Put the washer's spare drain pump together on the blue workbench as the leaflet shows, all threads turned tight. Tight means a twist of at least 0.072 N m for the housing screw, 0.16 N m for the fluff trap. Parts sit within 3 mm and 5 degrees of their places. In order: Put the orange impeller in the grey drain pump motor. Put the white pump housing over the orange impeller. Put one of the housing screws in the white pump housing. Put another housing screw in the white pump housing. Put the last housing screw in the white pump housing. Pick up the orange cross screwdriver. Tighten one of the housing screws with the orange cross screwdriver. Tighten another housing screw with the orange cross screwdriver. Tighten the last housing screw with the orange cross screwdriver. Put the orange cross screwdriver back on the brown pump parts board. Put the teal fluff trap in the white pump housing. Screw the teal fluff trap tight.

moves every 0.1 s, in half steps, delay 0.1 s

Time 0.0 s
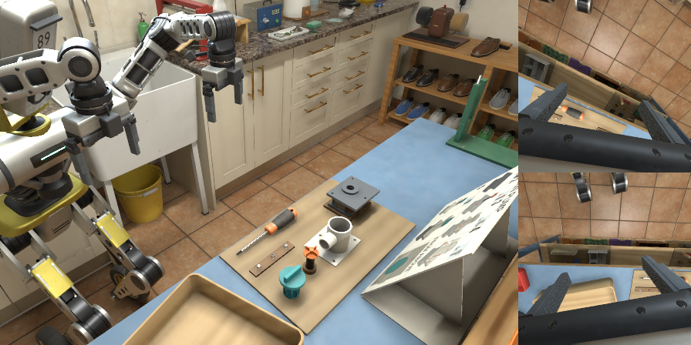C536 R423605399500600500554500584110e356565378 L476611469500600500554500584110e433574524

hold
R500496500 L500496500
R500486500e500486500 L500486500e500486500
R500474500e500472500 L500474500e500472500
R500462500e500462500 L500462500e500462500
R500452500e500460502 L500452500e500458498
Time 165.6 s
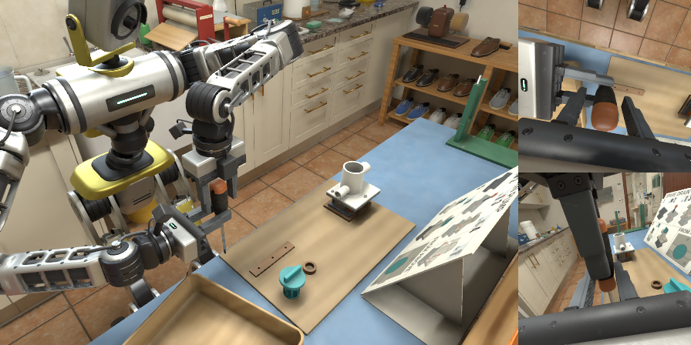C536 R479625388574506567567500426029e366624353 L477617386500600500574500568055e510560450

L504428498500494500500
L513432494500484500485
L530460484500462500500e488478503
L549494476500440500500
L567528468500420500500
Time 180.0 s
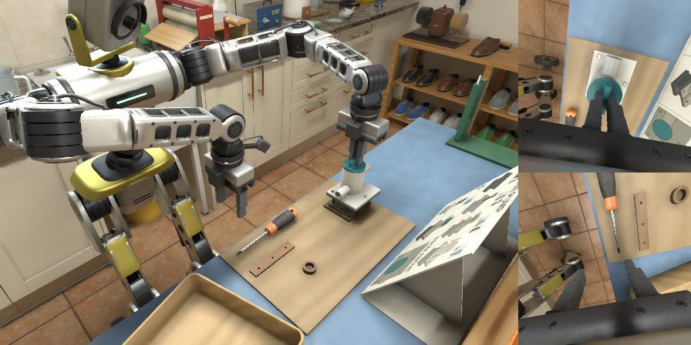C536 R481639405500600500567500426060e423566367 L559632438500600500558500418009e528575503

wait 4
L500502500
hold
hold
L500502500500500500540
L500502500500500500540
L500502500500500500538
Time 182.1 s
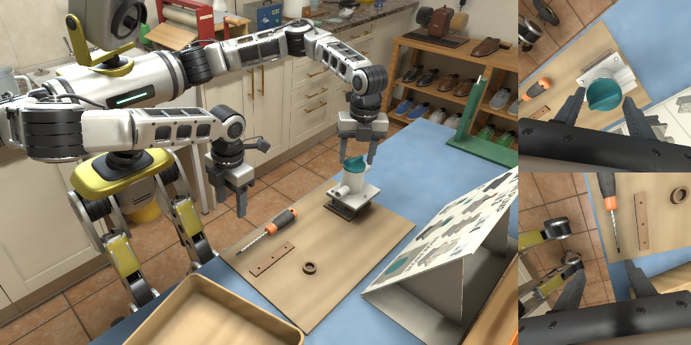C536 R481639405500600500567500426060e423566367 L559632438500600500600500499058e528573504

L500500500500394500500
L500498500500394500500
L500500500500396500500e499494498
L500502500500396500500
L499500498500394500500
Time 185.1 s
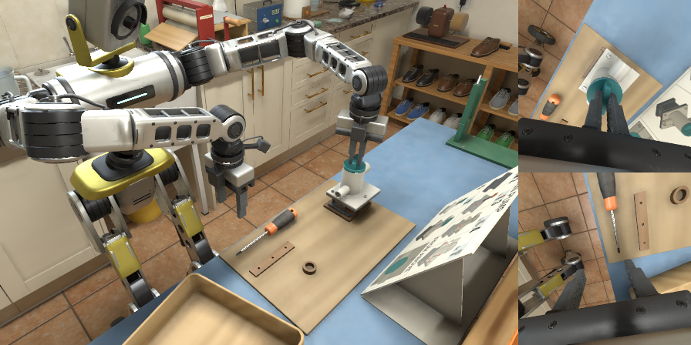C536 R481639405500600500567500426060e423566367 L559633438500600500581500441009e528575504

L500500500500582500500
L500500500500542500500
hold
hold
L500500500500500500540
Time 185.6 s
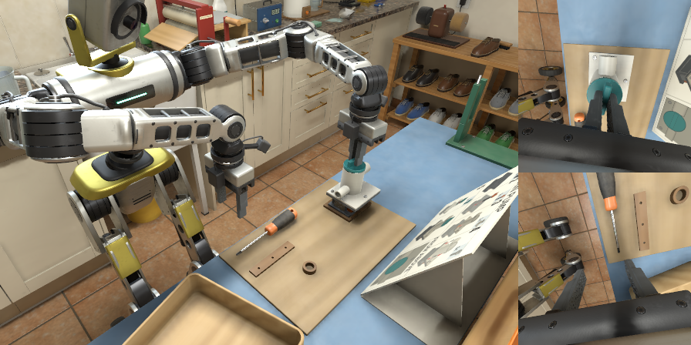C536 R481639405500600500567500426060e423566367 L559633438500600500553500416009e528575504

L500500500500500500540
L500500500500500500532
hold
L500500500500492500500
L500500500500456500500
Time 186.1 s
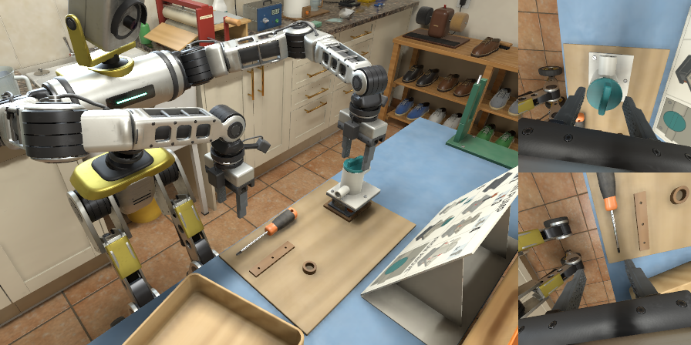C536 R481639405500600500567500426060e423566367 L559633438500600500554500416058e528575504

L500500500500416500500e499492498
L500500500500398500500
L500498500500396500500
L500500500500394500500e499496498
L500500500500394500500
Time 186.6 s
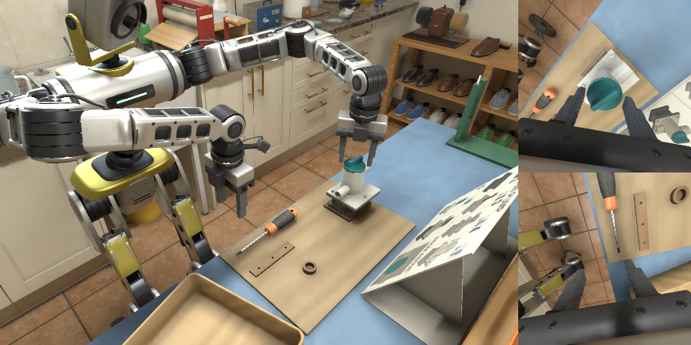C536 R481640405500600500567500426060e423566367 L559633438500600500599500490058e528574504

L500500500500394500500
L500500500500394500500e499494498
L500500500500394500500
L500500500500396500500e498490496
L500500500500396500500
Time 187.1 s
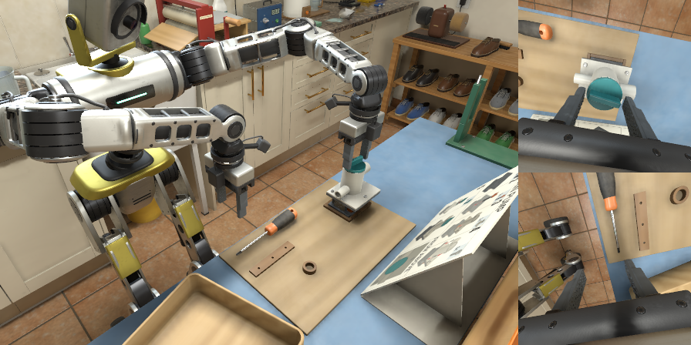C536 R481639405500600500567500426060e423566367 L559633438500600500571500570058e528573503

L500500500500394500500
L500500500500394500500
L500500500500394500500e499494498
L500500500500394500500
L500500500500402500460e497490499
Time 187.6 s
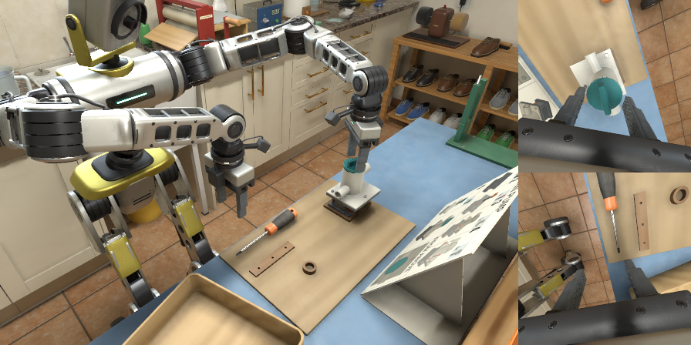C536 R481639405500600500567500426060e423566367 L559633438500600501481499598058e528572503

L500500500500438500460
L500498500499478498460
L500500500500496500480
L500500500500500500500
hold
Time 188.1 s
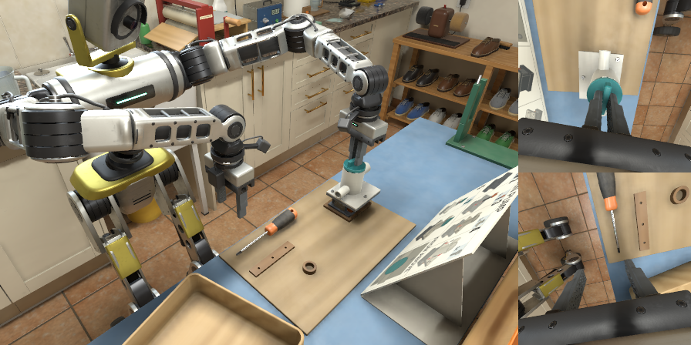C536 R481639405500600500567500426060e423566367 L559633438500600500446500584009e527570503

L500500500500508500500
L500502500500544500500
L500502500500584500500
L500502500500602500500e502504499
L500502500500606500500
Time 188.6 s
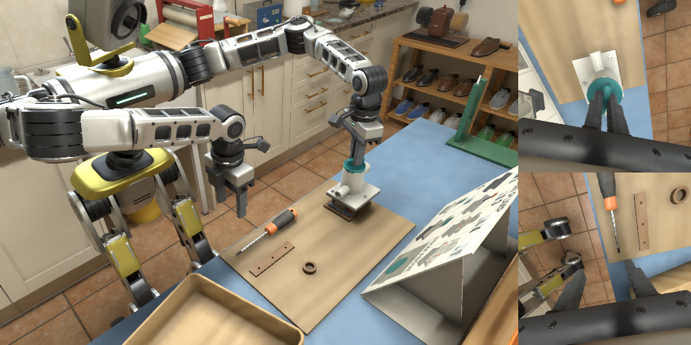C536 R481639405500600500567500426060e423566367 L559633438500600500494500600009e528571503

L500502500500606500500
L500502500500606500500e502506499
L500502500500606500500
L500502500500606500500
L500502500500606500500e502504499
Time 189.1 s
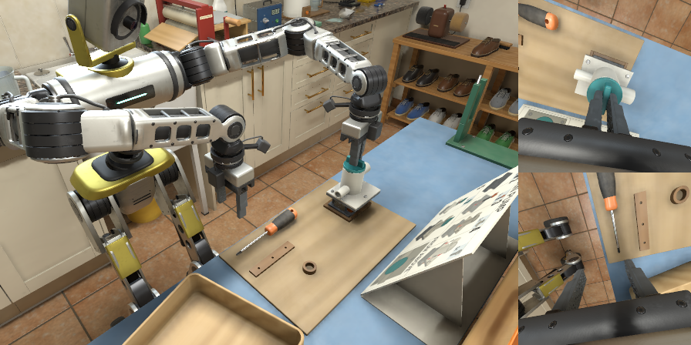C536 R481639405500600500567500426060e423566367 L559633438501600500574500568009e528573503

L500502500500606500500
L500502500500606500500
L500502500500604500500e500502500
L500502500500604500500
L500502500500606500500
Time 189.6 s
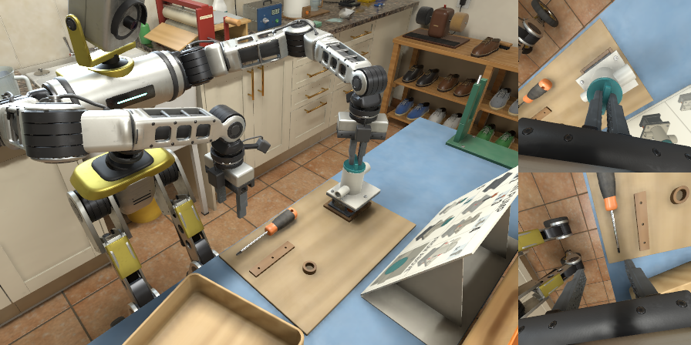C536 R481640405500600500567500426060e423566367 L559633438500600499595500468009e528574504

L501502502500606500500e501504502
L500502500500600500500
L500500500500564500500
L500500500500526500500
hold
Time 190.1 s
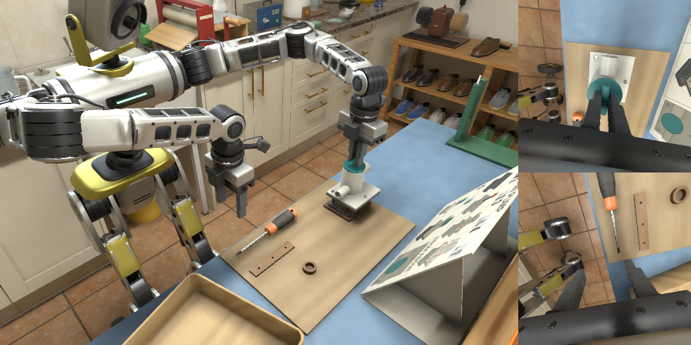C536 R481639405500600500567500426060e423566367 L559633438500600499556500417012e528575504

hold
L500500500500506500538
hold
hold
hold
L500498500
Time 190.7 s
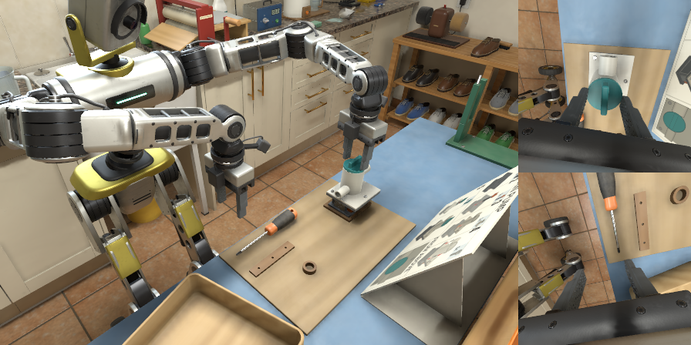C536 R481639405500600500567500426060e423566367 L559633438500600500554500416050e528575504

L500492500
L500480500
L499466503
L500452509
L497438519e493478514
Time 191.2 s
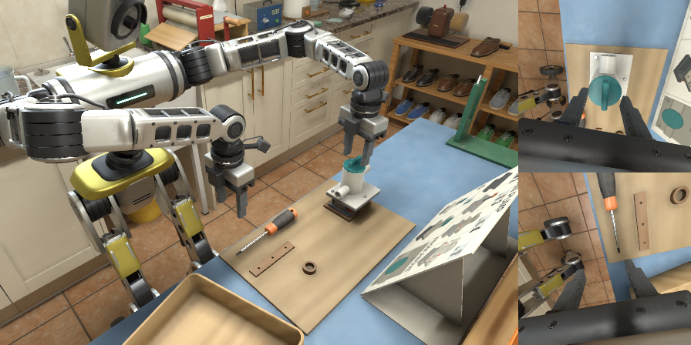C536 R481639405500600500567500426060e423566367 L559629438500600499553500415050e528574504

L497432528e491476519
L495432533
L496444530
L497460523
L498478514
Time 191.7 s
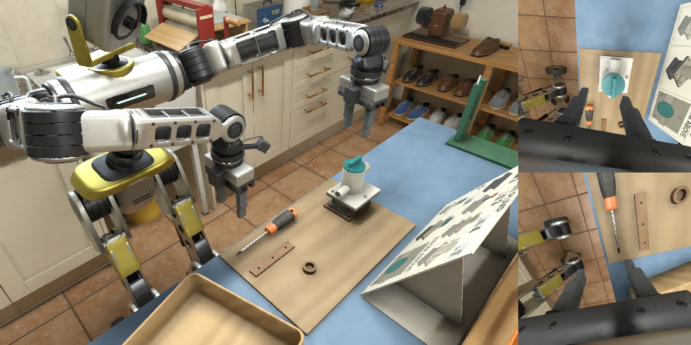C536 R481639405500600500567500426060e423566367 L558612445500600499553499416050e526569509

hold
hold
L502500499
hold
L500500500
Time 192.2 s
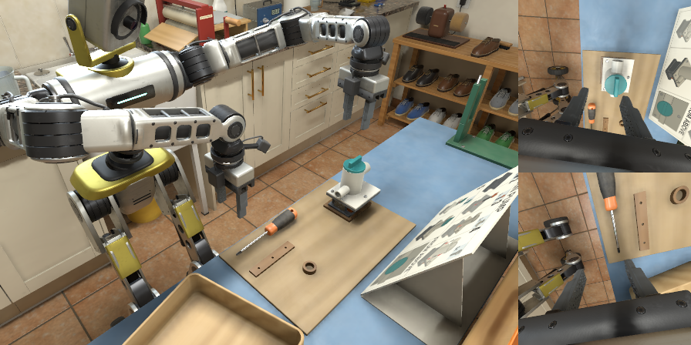C536 R481639405500600500567500426060e423566367 L558609447500600499553500415050e526569510

hold
hold
hold
hold
hold
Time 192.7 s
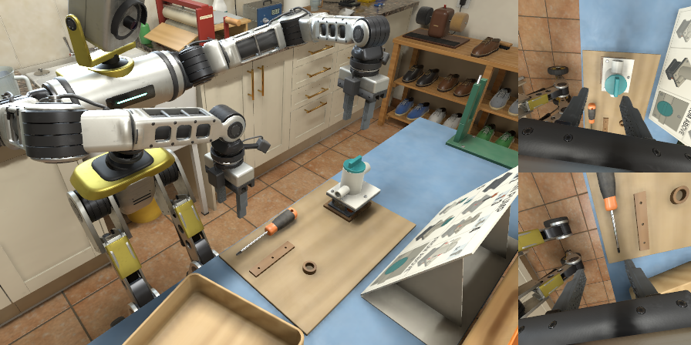C536 R481639405500600500567500426060e423566367 L558609447500600500553500415050e526569510

hold
hold
hold
hold
hold
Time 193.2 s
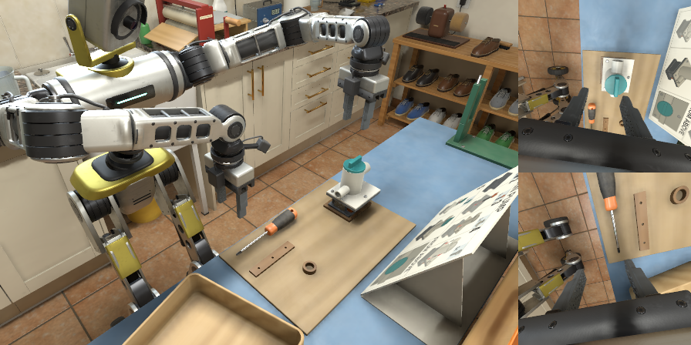C536 R481639405500600500567500426060e423566367 L558609447500600500553500415050e526569510

done
